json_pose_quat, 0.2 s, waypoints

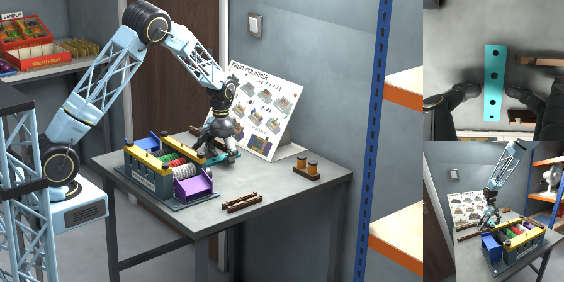R 730 15 6, 0 0 -100, 4 100 0, 45, tips 0 -36 158, 30 123 158, 0 33 160, -30 124 157. Base. Camera -761 -1801 1104, 57 72 -40, 78 -62 0
{"arm": {"position": [0.730, 0.015, 0.006], "rotation": [0.000, -0.020, -1.000, 0.000], "gripper": 0.045, "thumb": [0.000, -0.036, 0.158], "index": [0.030, 0.123, 0.158], "middle": [0.000, 0.033, 0.160], "ring": [-0.030, 0.124, 0.157]}, "base": [0.000, 0.000, 0.000]}

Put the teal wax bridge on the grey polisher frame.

{"arm": {"position": [0.731, 0.015, 0.001], "index": [0.030, 0.125, 0.157], "ring": [-0.030, 0.124, 0.156]}}
